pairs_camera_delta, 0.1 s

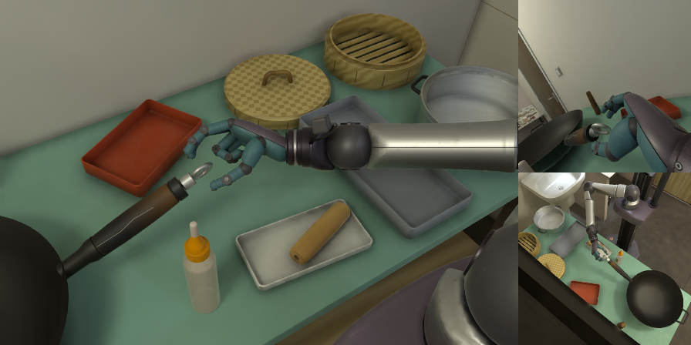R -88 -10 781, -80 59 -8, -59 -76 29, 55, tips 15 11 124, 24 82 125, 5 80 125, -10 41 61, -21 39 55. Base. Camera 1620, 1 -67 -74

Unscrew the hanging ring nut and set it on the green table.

position x=+0 y=+1 z=+0 rotation rx=-14.9 ry=+10.7 rz=-1.7 grip=+2 thumb thumb_x=+0 thumb_y=+0 thumb_z=+0 index index_x=+0 index_y=+1 index_z=+0 middle middle_x=+0 middle_y=+2 middle_z=+0 ring ring_x=+0 ring_y=+1 ring_z=+4 little little_x=+0 little_y=+0 little_z=+3
